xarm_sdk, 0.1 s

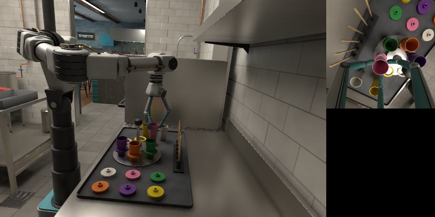R 549 -169 140, 0 0 -100, -100 -3 0, 43, tips 0 -28 200, 25 14 199, -23 14 199. Base. Camera 640 -1026 462, -6 96 -26, 100 8 6
arm.set_servo_cartesian([549.1, -168.6, 140.3, 179.9, 0.0, -88.6])
arm.set_gripper_position(210)
arm.move_thumb(0.0, -28.4, 199.5)
arm.move_index(25.1, 13.7, 199.3)
arm.move_middle(-23.3, 13.6, 199.5)
base.move(0.0, 0.0, 0.0)

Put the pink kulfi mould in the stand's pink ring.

arm.set_servo_cartesian([549.2, -167.7, 129.0, 179.9, 0.1, -88.6])
arm.set_gripper_position(140)
arm.move_thumb(0.0, -23.8, 198.8)
arm.move_index(18.7, 9.4, 197.4)
arm.move_middle(-16.7, 9.6, 198.1)
base.move(0.0, -0.1, 0.0)
